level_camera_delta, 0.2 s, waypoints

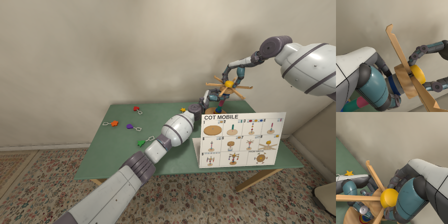R 387 348 636, -1 100 0, -42 -1 91, 44, tips 20 24 153, 34 88 154, 9 88 153. L 377 430 633, 99 -14 5, 5 0 -100, 30, tips 22 -24 153, 22 -93 155, 9 -56 78. Base. Head -2 43. Camera 644, 0 69 73, 100 0 0

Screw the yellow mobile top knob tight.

R500499499500497500485t506526494i498487497m500490497 L499499499500500500485t500492499i501511499m500500500 B500500500
